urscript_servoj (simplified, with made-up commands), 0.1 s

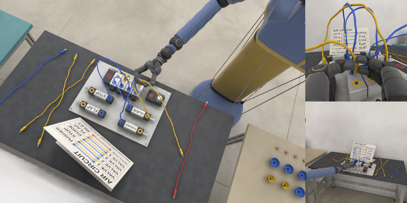R joints -31 24 16 105 0 8 124, 593 -587 109, 99 -8 -6, -9 -99 -10, 2, tips 0 -14 157, 15 7 162, -15 14 161. Torso joints 922. Base. Camera 1030 -331 1251, -32 -10 -94, -56 82 10
servoj([-0.5492, 0.4132, 0.2871, 1.8402, 0.0068, 0.1409, 2.1644])
rq_move(252)
set_thumb([0.000, -0.014, 0.157])
set_index([0.015, 0.007, 0.162])
set_middle([-0.015, 0.014, 0.161])
set_torso([0.922])
set_base([0.000, 0.000, 0.0000])

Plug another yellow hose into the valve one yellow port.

servoj([-0.5530, 0.4208, 0.2827, 1.8440, 0.0094, 0.1230, 2.1400])
rq_move(255)
set_thumb([0.000, 0.001, 0.148])
set_index([0.015, -0.010, 0.151])
set_middle([-0.015, -0.001, 0.152])
